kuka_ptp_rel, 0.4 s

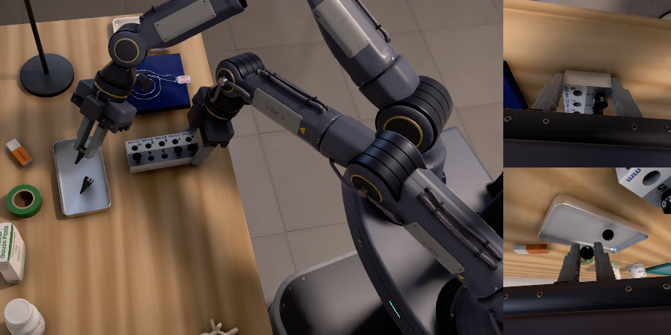R joints 54 47 35 75 -8 36 -64, 602 -435 894, 55 32 -78, -48 88 1, 17. L joints -64 95 1 26 -29 68 65, 396 -392 861, 34 -5 -94, 15 99 0, 60. Torso joints 515. Camera 665 220 1941, -28 -42 -86, -91 39 11

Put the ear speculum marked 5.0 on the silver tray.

R: PTP_REL {A1 1.59, A2 1.76, A3 2.15, A4 -1.02, A5 0.72, A6 -0.16, A7 -3.12}
R: GRIP(12.4)
L: GRIP(53.6)
